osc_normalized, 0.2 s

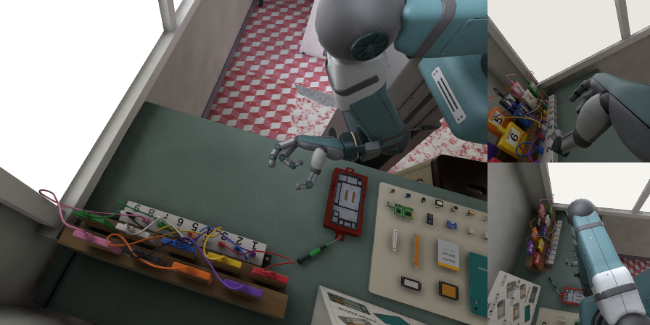R 89 -364 988, 57 -72 -40, -79 -60 -6, 40, tips 15 9 117, 15 85 118, 6 44 74. Base. Camera 343 -538 1599, -43 13 -89, 14 99 7

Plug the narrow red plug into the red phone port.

[-0.221, 0.027, 0.016, 0.028, -0.031, -0.170, 0.15, 0.000, 0.000, 0.000, 0.000, 0.000, 0.000, 0.000, 0.000, 0.000, 0.000, 0.000, 0.000]
